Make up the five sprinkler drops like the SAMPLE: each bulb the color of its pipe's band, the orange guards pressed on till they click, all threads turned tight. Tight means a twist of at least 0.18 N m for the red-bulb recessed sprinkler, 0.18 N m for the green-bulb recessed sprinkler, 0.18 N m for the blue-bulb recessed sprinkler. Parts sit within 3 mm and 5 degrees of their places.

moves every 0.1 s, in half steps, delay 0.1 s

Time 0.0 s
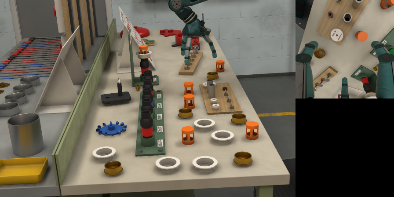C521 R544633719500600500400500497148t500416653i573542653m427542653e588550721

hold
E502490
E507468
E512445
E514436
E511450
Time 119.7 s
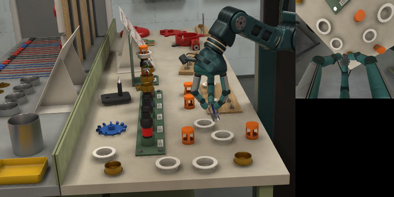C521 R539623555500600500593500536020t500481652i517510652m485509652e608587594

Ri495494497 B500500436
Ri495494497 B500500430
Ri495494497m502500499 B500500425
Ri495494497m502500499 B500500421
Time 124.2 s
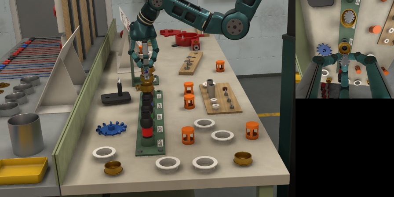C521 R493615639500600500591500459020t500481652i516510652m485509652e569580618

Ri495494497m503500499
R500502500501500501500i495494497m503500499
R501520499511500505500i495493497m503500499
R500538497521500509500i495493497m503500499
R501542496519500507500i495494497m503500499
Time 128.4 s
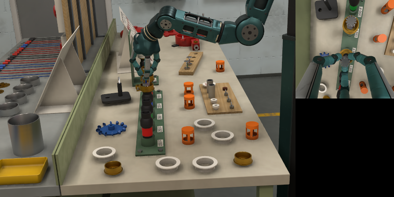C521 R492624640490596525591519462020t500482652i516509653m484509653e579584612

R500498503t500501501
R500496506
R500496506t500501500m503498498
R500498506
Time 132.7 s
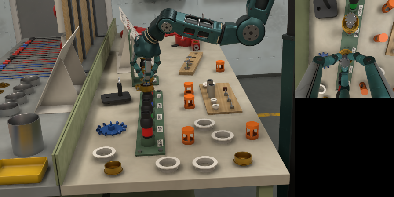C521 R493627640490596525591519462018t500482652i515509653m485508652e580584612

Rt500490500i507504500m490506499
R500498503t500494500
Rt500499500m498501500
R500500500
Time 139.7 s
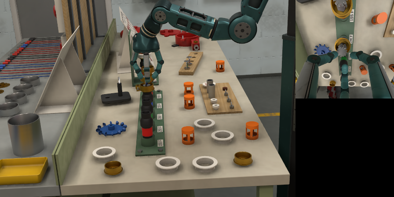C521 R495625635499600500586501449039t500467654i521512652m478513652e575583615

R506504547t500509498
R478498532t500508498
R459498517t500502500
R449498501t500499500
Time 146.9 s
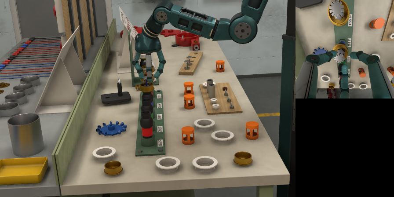C521 R497627641500600500585500448037t500472653i522513652m477513652e575582617

R462500517t500502499
R449500501t500499500m504498499
R447500489m510495498
R467502474m511493497
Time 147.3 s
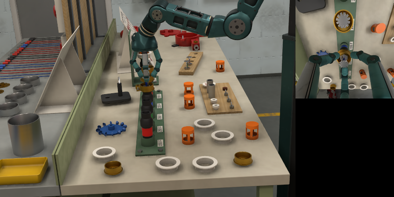C521 R490626643500600500586500448040t500475652i523513653m471517654e567579619

R490500461m506497499
R516498457m501500500
R530500454i496498499
R539500468i491495497m498501500
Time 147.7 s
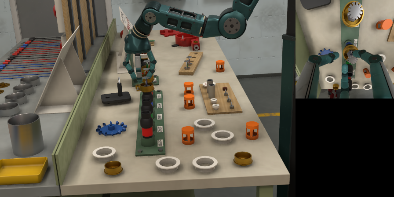C521 R490627637500600500585500448040t500474652i530517654m479512652e569580615

R539500490i491495497
R535502519i497498499
R531504540i500500501
R523506552i501501501
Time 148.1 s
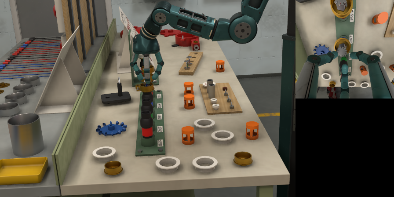C521 R495626634498600500586501448038t500469654i521512652m478513652e575583615

R506504547t500509498
R478498532t500508498
R461498515t500502500
R449498501t500499500
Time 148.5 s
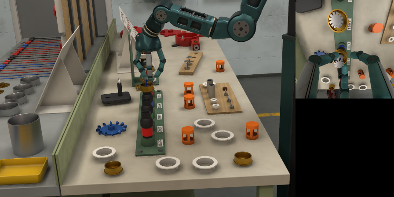C521 R496627643501600499586499448039t500476652i522513653m472516654e571581618

R449500490m509495498
R467502474m511494497
R490500461m505497499
R516498457m501500500
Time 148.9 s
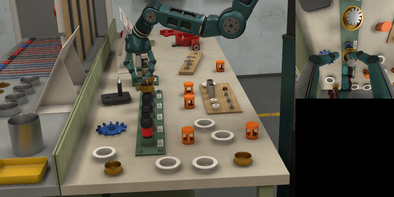C521 R487627640501600500585500448036t500474652i525514653m478513652e567579617

R531500455
R537500466i491495497
R539500490i491495497m499501500
R536502520i497498499
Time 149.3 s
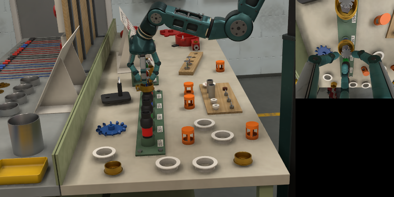C521 R494626633500600500585501448035t500474652i523513652m478513652e574582615

R529504542i500500501
R521506550i502501501
R507504545t500509498
R481498532t500507498
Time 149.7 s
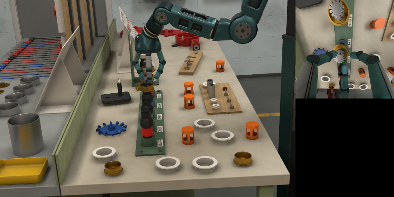C521 R497627641500600500585500448037t500472653i522513653m477513652e575583617

R461498518t500502500
R448498500t500499500
R447498489m509495498
R468502475m511494497
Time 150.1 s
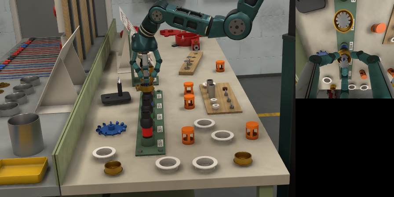C521 R490627642500600500586500448040t500475652i523513653m472516654e568579618

R492500465m505497499
R521498478m501500500
R539500490i497498499
R531500499i494497498
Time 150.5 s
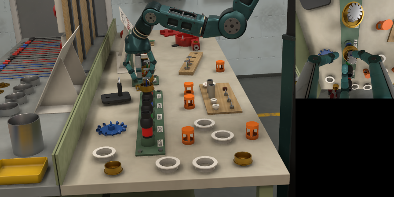C521 R490627639500600500585500448037t500474652i526515654m479512652e570581617

Ri497498499m499501500
Ri499500499
hold
Ri501500500
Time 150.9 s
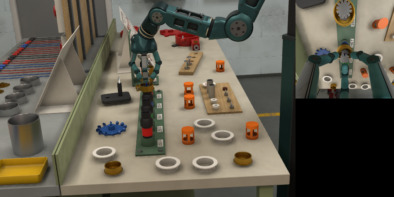C521 R493627639500600500585500448035t500474652i522513652m478513652e571581617

hold
hold
hold
Rt500505500i496498500m504498500
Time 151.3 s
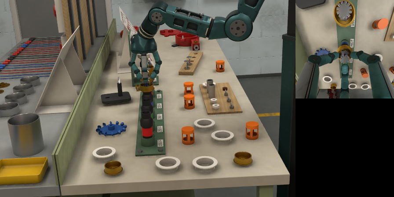C521 R493627639500600500585500448036t500474652i523513652m477513652e571581617

Rt500510500i491495500m508495500
Rt500506498i492495497m508495497
Rt500500501i499500500m501500500
Rt500506497i492495496m508495496
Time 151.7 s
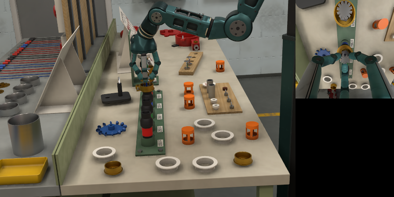C521 R493627639500600500585500448024t500480652i518510652m482510652e571581617

Rt500517493i479488489m521488489
Rt500527485i468482477m532482477
Rt500527484i467481475m533481475
hold
hold
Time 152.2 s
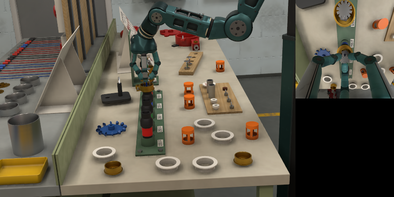C521 R493627639500600500585500448021t500482651i516509651m483510651e571581617

R500500500500532500500
R500500500500562500500
R500498500500576500500
R500498500500570500500
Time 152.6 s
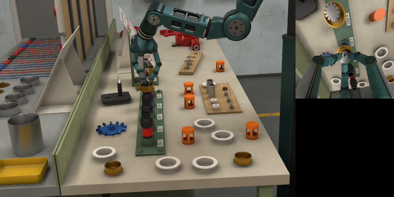C521 R493627639500600500562500422021t500482651i516509651m483510651e568580615

R500498500500546500500
hold
R500498500500506500500
hold
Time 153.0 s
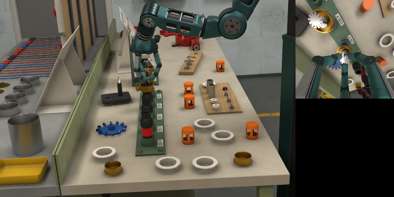C521 R493627639500600500546500411021t500482651i517510651m483510651e566579615

hold
Rt500520489i474486483m526486483
Rt500507497i490495496m509495496
Rt500499500i500500501m499500500
Rt500499500i501500500
Rt500498499i501501499m499501499
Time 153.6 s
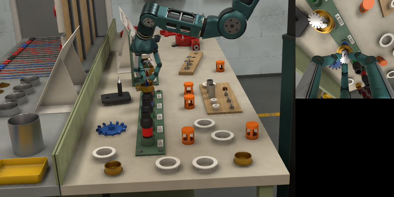C521 R493627639500600500545500411025t500480652i518511653m481511652e566578615

Rt500498500i501501499m499501500
Rt500494500i504502499m496502500
Rt500488501i511506500m490506500
Rt500484501i515508501m486508501
Rt500482501i517510501m484510501
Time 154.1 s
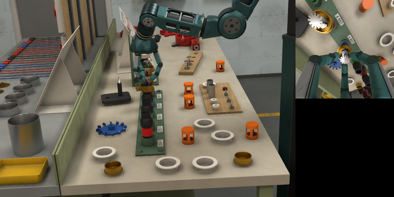C521 R493627639500600500544500410041t500471652i525514652m475514652e565578615

Rt500482500i516509500m483510500
Rt500485500i513507500m487508500
hold
hold
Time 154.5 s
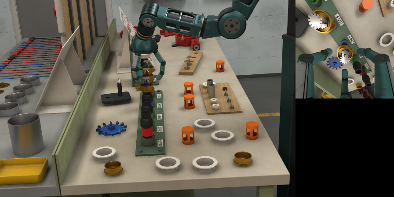C521 R493627639500600500544500410082t500450653i543525652m457525653e565578615

hold
hold
hold
R500494500
R500488500
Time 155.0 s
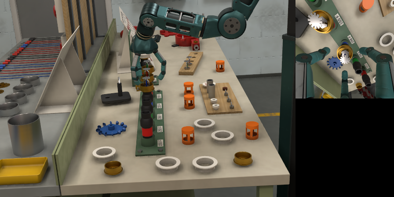C521 R493627639500600500544500410087t500448653i545526653m455526653e565578615

R500482500
R501478499500498500500
R502466489500494500500
R505460472501490499500
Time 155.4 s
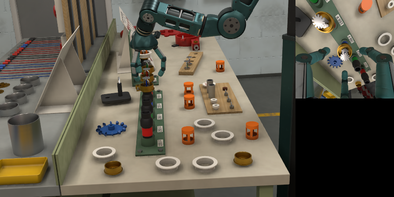C521 R493622638500600500546500411087t500448653i545526653m455526653e565578615

R510466440501480499500
R513478410500470500500
R515494396500466500500
R517504395500464500500
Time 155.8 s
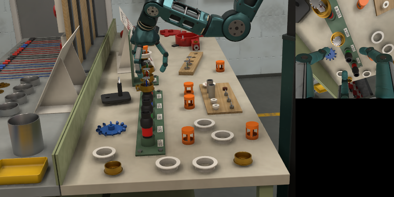C521 R495616625500600500560501420087t500448653i545526653m455526653e567580611

R517514398499464499500
R515518396499464499500
R514524398499464499500
R515528399497464500500
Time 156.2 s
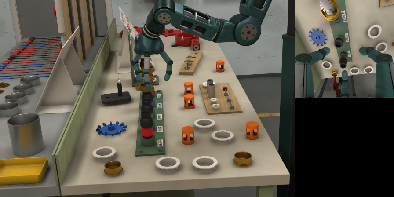C521 R498619602500600501579500438087t500448653i545526653m455526653e573582604

R515530399497466500500
R515532399499466501500
R514536401500466500500
R516540402499466499500
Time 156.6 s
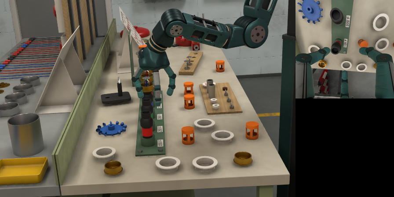C521 R502627579500600501593500463087t500448653i545526653m455526653e577583597

R514542403497466500500
R514546406499468501500
R514552409499468501500
R513558413497470500500
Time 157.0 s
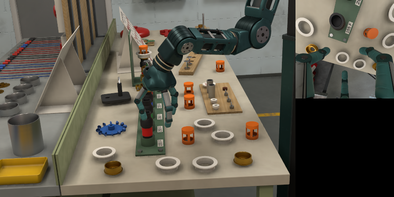C521 R504636561500600501599500484087t500448653i545526653m455526653e578582593

R511560428497476500500
R508556445499482501500
R506544467499488501500
R502528486
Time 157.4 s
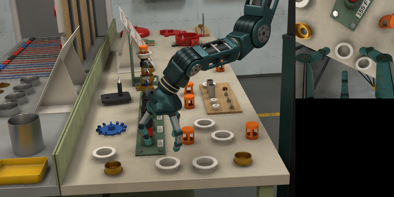C521 R507648546500600501600500500087t500448653i545526653m455526653e576580587

R500518497500498500500
R499512499
hold
hold
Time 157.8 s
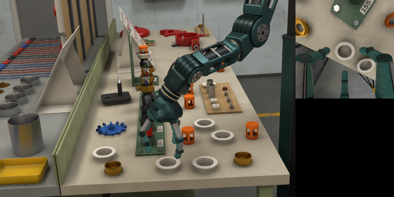C521 R507652545500600501600500502087t500448653i545526653m455526653e575579585

hold
R501500501
hold
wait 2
R499524501t500501500i499499500m501499500
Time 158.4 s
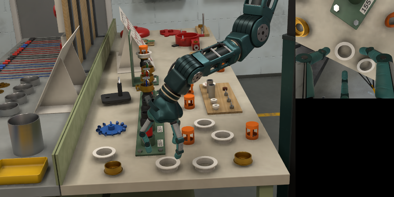C521 R507652546500600501600500502087t500448653i545526653m455526653e575579586

R499548501t500508499i490494499m510494499
R499556501t500502500i498499500m502499500
R499548501t500507499i492495499m508495499
R500530500t500499500i502501500m498501500
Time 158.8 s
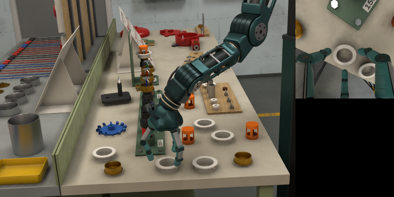C521 R507661546500600501600500502077t500452652i540523652m460523652e571577583

Rm498501500
hold
hold
Rt500503500i497499500m503498500
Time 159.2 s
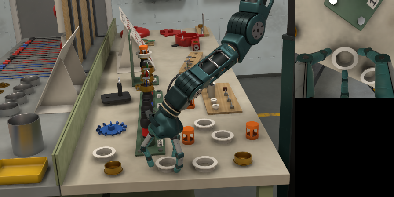C521 R507663546500600501600500502078t500452652i541524652m459524652e571576583

Rt500505500i496498500m504498500
Rm504498500
Rt500505500i496498500m504498500
Rt500505500i496498500m504498500
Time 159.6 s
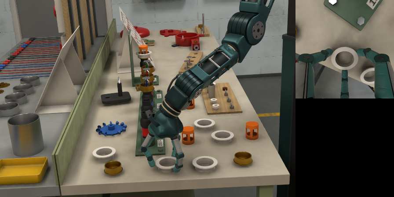C521 R507663546500600501600500502071t500456652i538522652m462522652e571576583

Rt500502500i497498500m503498500
Rt500505499i493496499m507496499
hold
Rt500506499i492495498m508496498
R500498500
R500496500
R500490500
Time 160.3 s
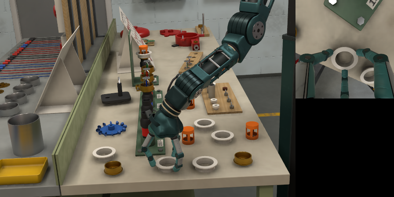C521 R507663546500600501600500502068t500457652i537521652m464521652e571576583

R501482501
R500464506
R499444510500502500500
R496422524499506499500
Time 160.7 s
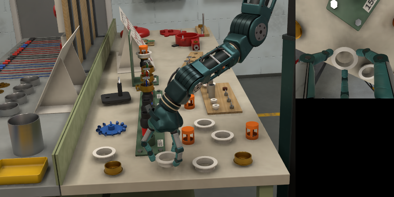C521 R507657546500600500600500502068t500457652i537521652m464521652e573578584

R494410541499510499500
R490412560500512500500
R488420574501516499500
R485430585501518499500
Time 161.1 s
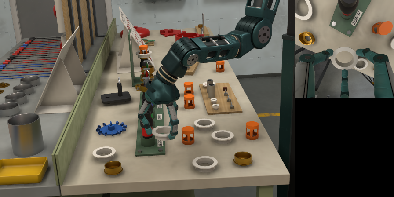C521 R505637558500600499600500492068t500457652i537521652m464521652e578582593

R483440594501520499500
R483448600501522499500
R483456602501522499500
R485462604503524500500
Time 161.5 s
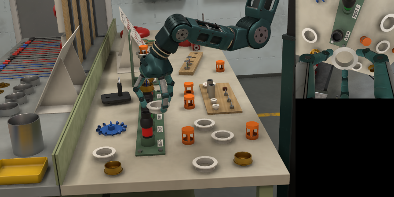C521 R502627576500600499598500479068t500457652i537521652m464521652e579583597

R483466605501524501500
R483470608500524500500
R483476608501524499500
R482480609501524499500
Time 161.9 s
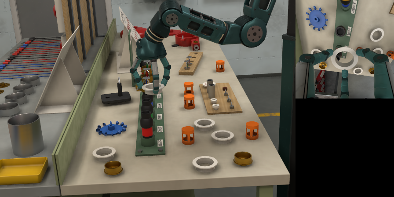C521 R498619601500600499592500460068t500457652i537521652m464521652e576583605

R482484609503524500500
R483486608501524501500
R483490608501524501500
R486496594500520500500
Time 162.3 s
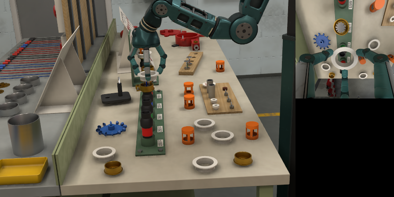C521 R495617622500600499585500447068t500457652i537521652m464521652e573582610

R488500574501516499500
R492504550503510500500
R495504528501506501500
R499506513
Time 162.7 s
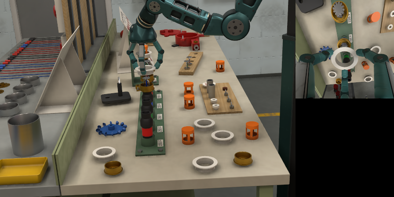C521 R493617636500600500579500438068t500457652i537521652m464521652e569580616

R500504506501502501500i493495499
hold
hold
Ri493495499m506495499
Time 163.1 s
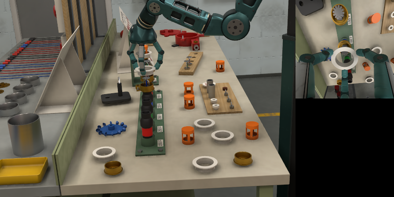C521 R493618637500600500578500437068t500457652i537521652m464521652e569580616

Ri493495499m506495499
R500500500i493494499m506495499
Ri493494499m506495499
Ri493494499m507495499
Ri493495498m507495499
R500502500i493494498m507495499
R502518504i493494498m506495498
R503536508i494495499m507495499
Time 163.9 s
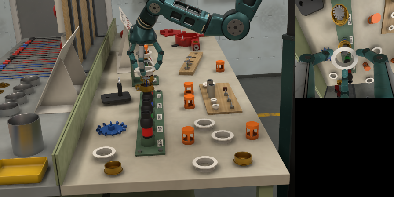C521 R493619638500600500578500438068t500457652i537521653m464521653e569580616

R503546508i494495499m507495499
R500544506i494494499m506495499
R500534503500500500500i493494498m506495498
R500524500i493494498m506495498
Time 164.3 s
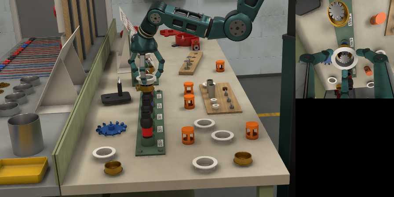C521 R493628639500600500578500438068t500457652i537521653m464521653e571581616

R500518500i493494498m506495498
R501516499i494494499m506495499
R503516500i494494499m506495499
R500516500i494494499m506495499
